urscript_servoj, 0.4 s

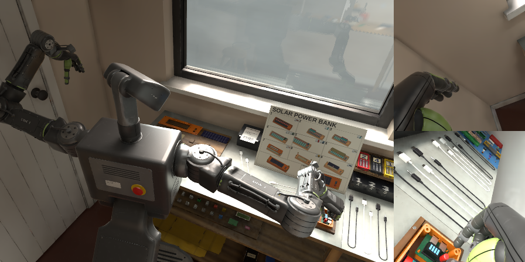R joints 94 113 -115 102 40 -73 102, 199 -706 59, -1 -8 -100, -12 -99 8, 7, tips 15 31 125, 16 62 126, 7 43 73, -10 41 66, -21 39 59. L joints 110 83 -68 102 89 -96 18, 400 445 395, 0 0 -100, -100 0 0, 96, tips 15 12 123, 21 -106 124, 4 -106 125, -13 -107 122, -28 -104 102. Torso joints 390. Base. Camera -596 -346 1006, 77 17 -62, 24 -97 3
servoj([1.6483, 1.9739, -2.0154, 1.7735, 0.6947, -1.2705, 1.7731]) # right
rq_move(237) # right
set_thumb([0.015, 0.031, 0.125]) # right
set_index([0.016, 0.062, 0.126]) # right
set_middle([0.007, 0.043, 0.073]) # right
set_ring([-0.010, 0.041, 0.066]) # right
set_little([-0.021, 0.039, 0.059]) # right
servoj([1.9279, 1.4517, -1.1787, 1.7751, 1.5594, -1.6817, 0.3167]) # left
rq_move(0) # left
set_thumb([0.015, 0.012, 0.123]) # left
set_index([0.021, -0.106, 0.124]) # left
set_middle([0.004, -0.106, 0.125]) # left
set_ring([-0.013, -0.107, 0.122]) # left
set_little([-0.028, -0.104, 0.102]) # left
set_torso([0.390])
set_base([0.000, 0.000, 0.0000])

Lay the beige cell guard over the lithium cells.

servoj([1.6479, 1.9746, -2.0139, 1.7764, 0.6945, -1.2729, 1.7736]) # right
rq_move(131) # right
set_thumb([0.015, -0.001, 0.126]) # right
set_index([0.014, 0.096, 0.126]) # right
set_middle([0.007, 0.044, 0.074]) # right
set_ring([-0.010, 0.041, 0.065]) # right
